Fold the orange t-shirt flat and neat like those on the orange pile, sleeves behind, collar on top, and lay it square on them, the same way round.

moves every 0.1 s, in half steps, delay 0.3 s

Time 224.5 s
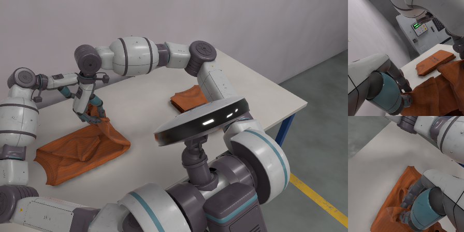C542 R432692461536589528430546445001t522549652i531570653m505571654e532646506 L406694494536589528430545445000t522450652i531429655m506431654e381709372

R458542469506498494500 L459542472504502493500m501508496
R461544469505498496500 L458544469504500493500
R461544469505500496500 L461544469504500493500i498517493
R459544468504500493500e443514466 L460544470503500495500
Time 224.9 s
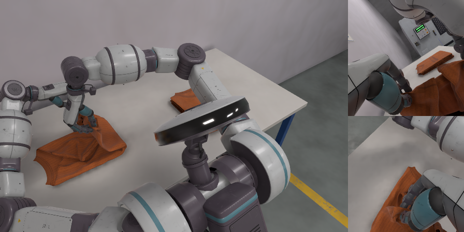C542 R424700455540586531432550447001t522549652i531570653m505571654e521647501 L398702488540586531432550447000t522450652i531429655m506431654e381714365

R459546468504500493500e444510465 L460544470503500495500e501520469
R459546468506500494500 L460546470504500493500e501520469
R460544470505500496500 L461542472506500494500
R462546470505500496500 L463546473503500495500
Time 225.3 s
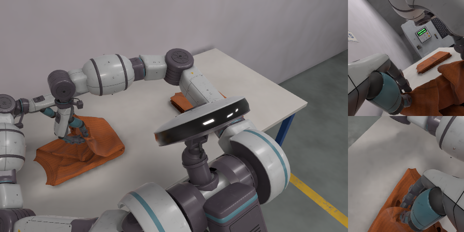C542 R416709449544583534435555448001t522549652i531570653m505571654e510650495 L390710482543583534434555449000t522450652i530429655m506431654e381720358

R463542473505500496500e450534466 L462540474503500495500e501510488
R464542471505498496500e450546466 L463542473503500495500
R466542472503498495500e453546466 L465540474503500495500
R466540472503500495500e455532463 L466542475503500495500
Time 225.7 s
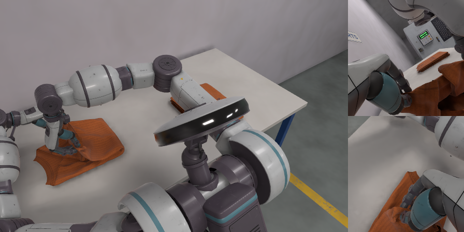C542 R409717444547581536436559450001t522549652i531570653m505570654e499653487 L384718477546581537436559450000t522450652i530429655m506431654e382725352

R468536476505500496500e462516463 L468536479503500495500
R470534477505500496500e465516462 L471536478503500495500
R473530479505498496500e467532466 L473528479505500496500
R476532479e469550472 L476530482
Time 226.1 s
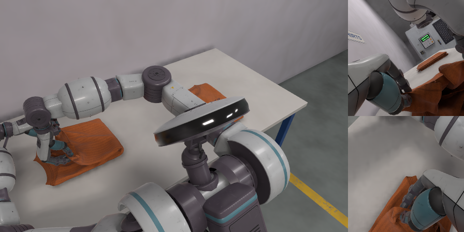C542 R401726438550577538439563452001t522549652i531570653m505570653e489662480 L376728471550577539439563452000t522450652i530429655m506431654e383728349

R478530483502500497500 L478530485502500497500
R479522488 L479520488
R488514489503500499500 L490516491
L498514496
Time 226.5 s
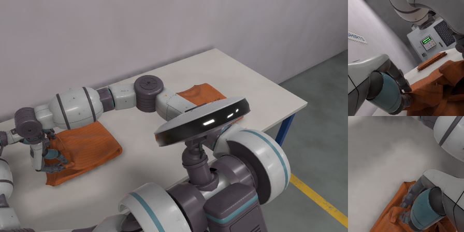C542 R395733433552575541441566453001t522549652i531570653m505570653e482668473 L370734467552575541441566454000t522450652i530429655m506431654e384731347

hold
hold
hold
hold
